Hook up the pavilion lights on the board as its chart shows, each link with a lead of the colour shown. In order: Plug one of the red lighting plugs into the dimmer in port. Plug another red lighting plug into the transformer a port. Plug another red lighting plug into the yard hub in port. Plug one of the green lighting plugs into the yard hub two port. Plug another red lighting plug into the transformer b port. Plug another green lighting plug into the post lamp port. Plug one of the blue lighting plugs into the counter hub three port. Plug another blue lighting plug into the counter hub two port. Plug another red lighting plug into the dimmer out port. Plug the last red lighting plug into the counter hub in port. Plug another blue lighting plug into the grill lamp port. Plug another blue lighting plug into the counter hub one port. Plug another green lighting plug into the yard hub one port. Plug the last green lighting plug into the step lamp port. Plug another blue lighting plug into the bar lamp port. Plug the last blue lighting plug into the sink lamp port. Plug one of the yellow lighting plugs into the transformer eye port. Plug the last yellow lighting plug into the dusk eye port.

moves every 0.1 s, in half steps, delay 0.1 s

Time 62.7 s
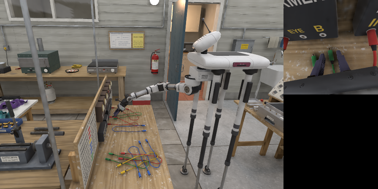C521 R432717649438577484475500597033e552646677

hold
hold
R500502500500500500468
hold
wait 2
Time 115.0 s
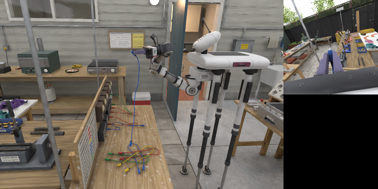C521 R485537518406507465465500594013e529582612

hold
hold
hold
hold
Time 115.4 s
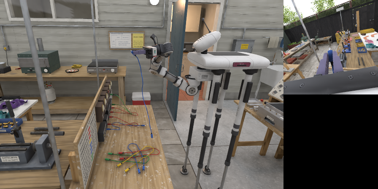C521 R485537518406507465465500594013e529582612

hold
hold
hold
hold
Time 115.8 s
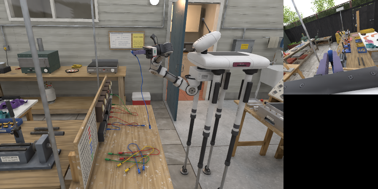C521 R485537518406507465465500594013e529582612

hold
hold
hold
hold
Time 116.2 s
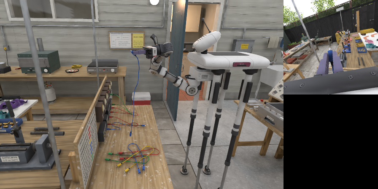C521 R485537518406507465465500594013e529582612

hold
hold
hold
hold
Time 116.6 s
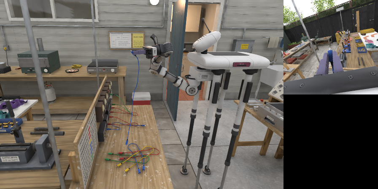C521 R485537518406507465465500594013e529582612

hold
hold
hold
hold
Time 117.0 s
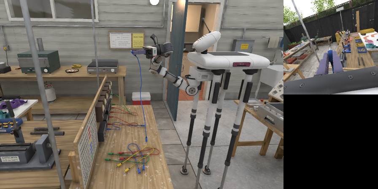C521 R485537518406507465465500594013e529582612

hold
hold
hold
hold
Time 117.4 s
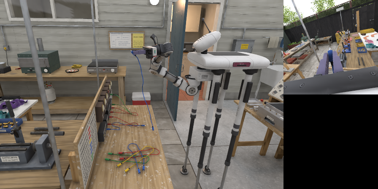C521 R485537518406507465465500594013e529582612

hold
hold
hold
hold
